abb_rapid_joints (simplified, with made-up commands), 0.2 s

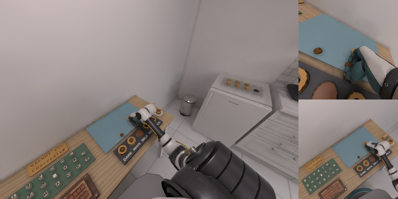R joints 10 19 100 36 -73 -2, 494 -266 8, -4 24 -97, 98 17 1, 7, tips 18 30 107, 18 62 108, 6 43 71, -10 40 63, -21 39 57. Torso joints 399. Base. Camera 62 -59 661, 58 -49 -65, -64 -77 1
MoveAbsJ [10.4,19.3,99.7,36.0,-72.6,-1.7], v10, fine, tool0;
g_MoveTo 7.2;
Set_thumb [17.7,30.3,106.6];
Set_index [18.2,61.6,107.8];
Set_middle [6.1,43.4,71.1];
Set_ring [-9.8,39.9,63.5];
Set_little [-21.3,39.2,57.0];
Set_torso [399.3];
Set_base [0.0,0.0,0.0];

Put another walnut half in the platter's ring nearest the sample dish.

MoveAbsJ [10.9,19.3,100.4,35.5,-74.1,-1.1], v40, fine, tool0;
g_MoveTo 0.0;
Set_thumb [17.5,32.7,104.9];
Set_index [18.9,57.1,105.9];
Set_middle [6.1,43.4,68.1];
Set_ring [-9.8,39.9,60.5];
Set_little [-20.3,40.2,55.0];
Set_base [-0.1,-0.1,0.0];
